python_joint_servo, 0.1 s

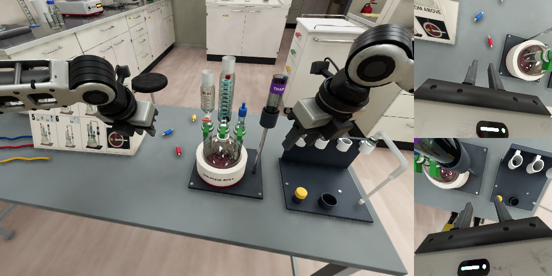R joints 100 47 -93 113 88 -80 43, 449 -151 232, 23 11 -97, 40 -92 -1, 48. L joints 99 60 -101 121 67 -71 64, 471 225 202, 47 -2 -88, -3 -100 0, 24. Torso joints 395. Base. Head 8 42. Camera 123 12 515, 74 10 -67, 14 -99 0
right.servo_j([1.749, 0.825, -1.631, 1.972, 1.538, -1.393, 0.751])
right.gripper.move(0.048)
left.servo_j([1.731, 1.041, -1.766, 2.114, 1.170, -1.242, 1.123])
left.gripper.move(0.024)
torso.move(0.395)
base.move(0.000, 0.000, 0.000)
head.move(0.140, 0.734)

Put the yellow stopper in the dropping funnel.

right.servo_j([1.666, 0.906, -1.656, 2.003, 1.493, -1.312, 0.548])
head.move(0.138, 0.733)
